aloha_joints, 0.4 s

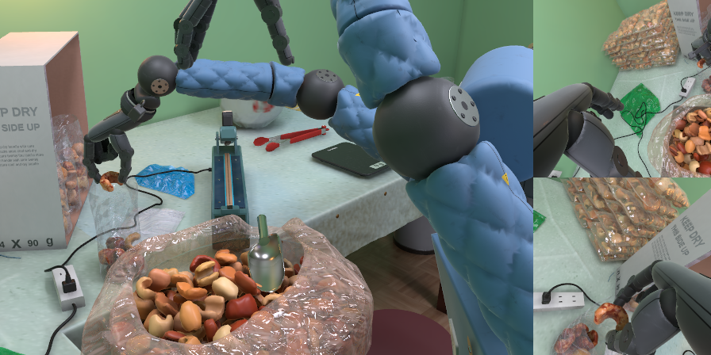R joints -45 142 66 59 93 -64 32, 765 -376 220, 0 0 -100, 98 -20 0, 17, tips 17 23 123, 25 68 125, 6 44 65, -13 42 58. L joints 158 -15 -61 35 77 -116 50, 494 -63 517, 0 0 -100, -100 0 0, 96, tips 17 13 122, 29 -106 123, 6 -107 125, -18 -107 121. Torso joints 159. Camera 433 668 672, 3 -92 -40, -100 -3 0
[2.750, -0.255, -1.066, 0.608, 1.345, -2.020, 0.874, 1.00, 0.017, 0.013, 0.122, 0.029, -0.106, 0.123, 0.006, -0.107, 0.125, -0.018, -0.107, 0.121, -0.784, 2.474, 1.145, 1.024, 1.626, -1.125, 0.552, 0.17, 0.017, 0.023, 0.123, 0.025, 0.068, 0.125, 0.006, 0.044, 0.065, -0.013, 0.042, 0.058, 0.159]

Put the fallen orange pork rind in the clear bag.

[2.748, -0.255, -1.066, 0.610, 1.345, -2.020, 0.875, 1.00, 0.017, 0.013, 0.122, 0.029, -0.106, 0.123, 0.006, -0.107, 0.125, -0.018, -0.107, 0.121, -0.846, 2.441, 1.148, 1.104, 1.566, -1.064, 0.620, 0.02, 0.018, 0.029, 0.122, 0.026, 0.062, 0.124, 0.006, 0.044, 0.065, -0.013, 0.042, 0.058, 0.159]
